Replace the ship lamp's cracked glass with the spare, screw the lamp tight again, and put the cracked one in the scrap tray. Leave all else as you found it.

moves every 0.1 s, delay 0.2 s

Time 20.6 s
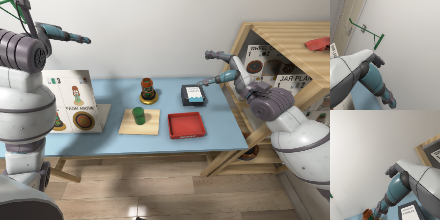C552 R539576360415528544532461586119t521486652i530630654m506630655e633614222 L407552380535539585591508459119t521513652i530370654m506370654e374629270

hold
B497500505
B488501517
B475501534
B463501551
B454500564
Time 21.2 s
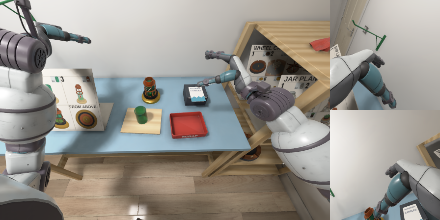C552 R539576360415528544532462587119t521486652i530630654m506630655e633614220 L407552380535539585591509459119t521513652i530370654m506370654e374629272

B448500571
B446499573
B449499570
B455500563
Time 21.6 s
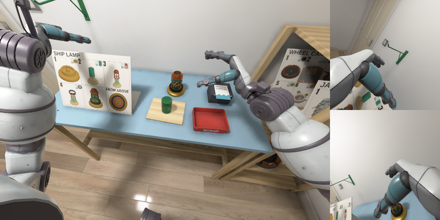C552 R539576360415528544532461586119t521486652i530630654m506630655e635614221 L407552380536539585591508458119t521513652i530370654m506370654e377629276

B464500551
B475500535
B488500518
hold
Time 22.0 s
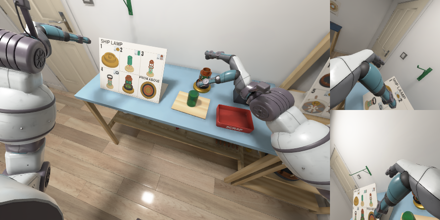C552 R539575360415528544532461586119t521486652i530630654m506630655e634615222 L407552380536538585591508458119t521513652i530370654m506370654e376630274

hold
hold
hold
hold
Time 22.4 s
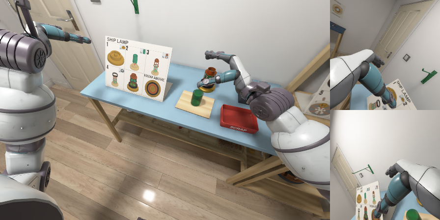C552 R539576360415528544532461586119t521486652i530630654m506630655e632614221 L407552380535539585591508458119t521513652i530370654m506370654e373629270

hold
hold
hold
hold
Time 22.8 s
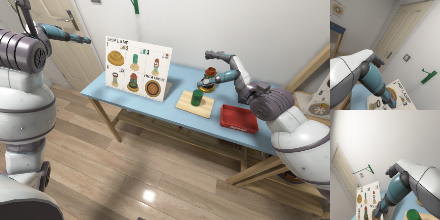C552 R539576360415528544532461586119t521486652i530630654m506630655e633614222 L407552380535539585591508459119t521513652i530370654m506370654e374629271

hold
hold
Ri501500500
Ri502500500m501500500
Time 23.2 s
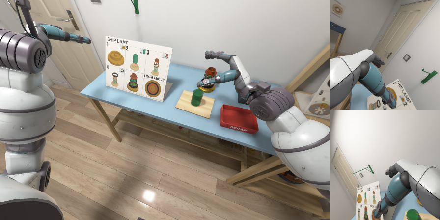C552 R539576360415528544532461586119t521486652i530630654m506630655e633614222 L407552380535539585591508459119t521513652i530370654m506370654e374629271

Ri503500500m503500500
hold
Rm502500500
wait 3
R502505505498505500500t500502501i501496501m500497500 L511500505499503500500t500498501i500502501m500503500
R505511510496511501500t500501500i501497501m500499500 L523500511498507501500t500494501i500506501m500506500
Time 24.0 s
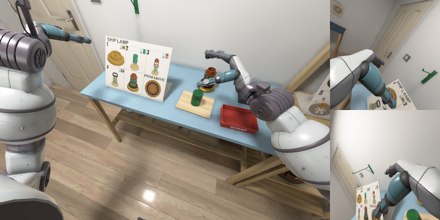C552 R539576360415528544532461586119t521486652i533629654m509630655e633614222 L407552380535539585591508459119t521513652i530370654m506370654e374629270

R507519515493518501500t500509503i500494502m500495501 L536499519497510501500t500491501i500509501m500509500
R510523519491524501500t500502501i500499500m500499500 L545499523497513501500i500505500m500505500e503487528
R512525521489528502500t500504501i500499500m500499500 L553499525497515501500t500495500i500504500m500505500e505485532
R513526522488530502500t500509502i500497501m500496500 L557499526496517502500t500497500i500501500m500501500
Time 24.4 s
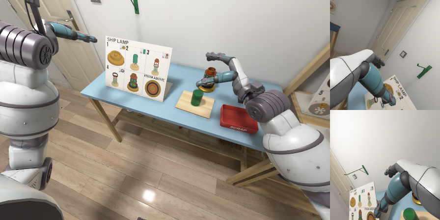C552 R541580364421530553543466583117t521489653i534626655m509628655e622626222 L415552384542541581587508451110t522507653i530377655m506376654e375628276

R512525521488532502500t500499500i500501500m500501500e416538521 L559498527496518502500t500489501i500507501m500505500
R511524521487532502500m500499499e422525527 L560498527496518502500t500499500i500502500m500503500
R510523521487532502500i500502499e447509535 L560499527496519502500m500502500
R509522522486531502500m500499500e476492544 L560498526497520502500
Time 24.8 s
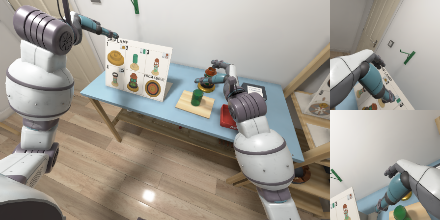C552 R547590373445538574574480565107t521496655i534623656m509625655e591645228 L438551394557547568574507433098t522500653i530382655m506380654e378621290

R509521522486531502500e496481552 L561498525496522502500
R509519523486531501500e499474557 L562498524496524503500t500501500
R510519523486531501500e483476557 L562499523496528504500
R510518524485531501500e466479554 L561498522496530505500
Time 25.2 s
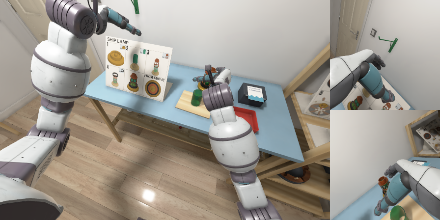C552 R553600382477551583595492531113t521491653i534625655m509625654e578644243 L463552403571552548554505416098t522501653i530383655m506382654e386615304

R509519524485530502500e456479552 L557498519496527506500
R509518523485529502500e457475550 L551498515497522506500
R508517520486527501500e463473545 L540500511498515504500
R506514517488523501500e475470541 L527499507499509502500
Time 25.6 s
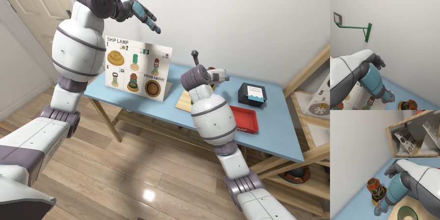C552 R558608390509566575600497491114t521491653i534625655m509625655e568636264 L488552410578561515518501402099t521502653i530382655m506382654e396605319

R503509513491517501500 L514500503500504501500
R503505509494512500500e480484519
R501503504497506500500e482494509
hold
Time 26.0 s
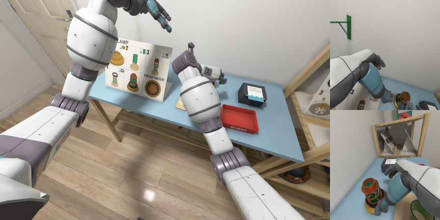C552 R562614396529577557592495460114t521491653i534625655m509625655e556625280 L500552413576564502503500400099t521502653i530382655m506382654e404600325

hold
R500500500500500500500
R500500500
R500504503t500503500i500497500m500497500e503498501
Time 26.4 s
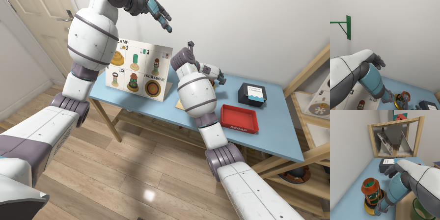C552 R562615397532579553589494455114t521491653i534625655m509625655e552624282 L500552413576564502503500400099t521502653i530382655m506382654e404600325

R500511508t500504500i500495500m500495500e509495503
R502520513t500504500m500495500e515492506
R506527518t500504500i500496500m500495500e519489508
R508530520t500504500i500496500m500496500e520487509
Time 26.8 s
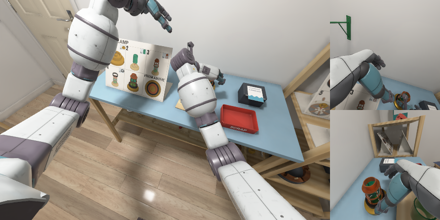C552 R562617399532578553589494455108t521494654i534622655m509622655e554623283 L500552413576564502503500400099t521502653i530382655m506382654e404600326

R510529520t500507501m500496500e513489508
R509525516t500499500i500500499m500499500e504494505
R507519512t500502500i500499500m500498500
R504511508t500509501i500495501m500495500
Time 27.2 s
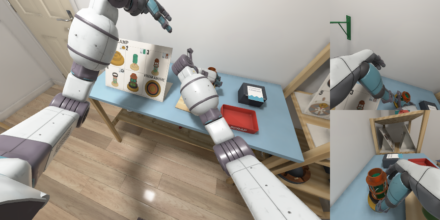C552 R565627405533578553589493455098t522499654i534617655m509617655e560618286 L500552413576564502503500400099t521502653i530382655m506382654e404600325

R502506503t500500499i500499500m500501500
R500501501t500497499i500501500m500502500
Rt500495499
Rt500498500
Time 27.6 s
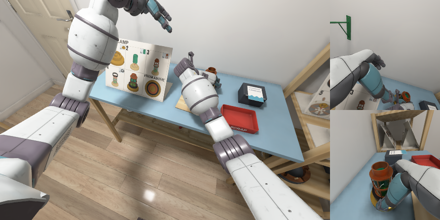C552 R567634410532579553589494455090t521503654i533614655m509614655e560617287 L500552413576564502503500400099t521502653i530382655m506382654e404600325

Rt500502500i500499500m500498500
Rt500506500i500495500m500495500
R499500501500499500500t500509500i500492500m500492500
Rt500505500i500490500m500495500
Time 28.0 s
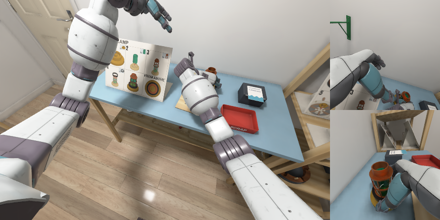C552 R567634410532579553589494455094t521501653i534616655m509615655e560618287 L500552413576564502503500400099t521502653i530382655m506382654e404600325

R500500501t500498500i500496500m500495500
R500500500500499500500t500506500m500497500
R500500500500496500500t501523500i499492500m500491499
R501501500500488500500t502537497i499485500m500485498
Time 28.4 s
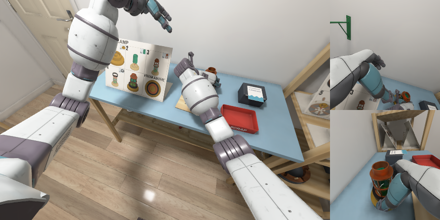C552 R567634410532579553590494456085t521503653i534609655m509609655e560618287 L500552413576564502503500400099t521502653i530382655m506382654e404600325

R503502499500479500500t502539495i499482499m500481497
R505503499500468500500t502538495i499480499m500479497e548520466
R506503499500460501500t502536495i498481499m500480497e561517460
R506503500500455501500t501534496i498482499m500481497e567511457 L501500501
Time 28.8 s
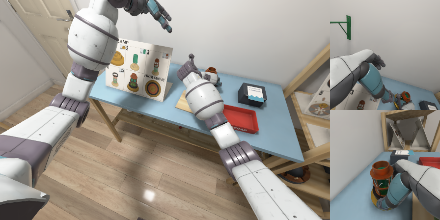C552 R567634410521579558597493475080t522509653i534609655m509610654e566621282 L500552413577564502503500400099t521502653i530382655m506382654e404600325

R506503501500453501500t501531496i498485499m500482497e567502458
R505503501500453501500t501528498i498486500m501483498e566492463
R504503502500453502500t501526498i498488500m501485498e563482471
R503503503500456502500t501523498i497490500m501487498e556474480
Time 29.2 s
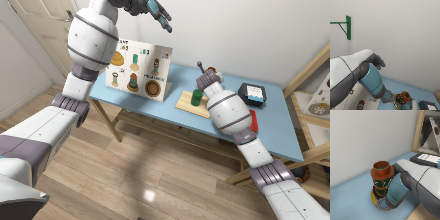C552 R568634411484579559594493535079t521509653i535607654m508610655e590625267 L500552413577564502503500400099t521502653i530382655m506382654e404600326

R502503503500459502500t501520499i497490500m501486498
R501503503499463502500
R500503503499467502500t502519499
R499504503499469502500m501485498
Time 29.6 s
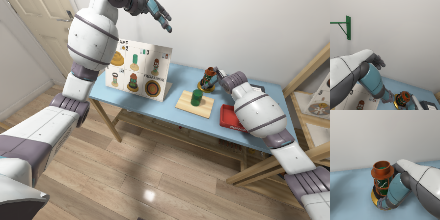C552 R568634411454579541559493581079t521509653i535608654m508611655e612616259 L500552413576564502503500400099t521502653i530382655m506382654e404600326

R499504504499470502500t503520499m501484498
R499503504499471501500i497488500
R498503504499471501500
R497503504499471501500
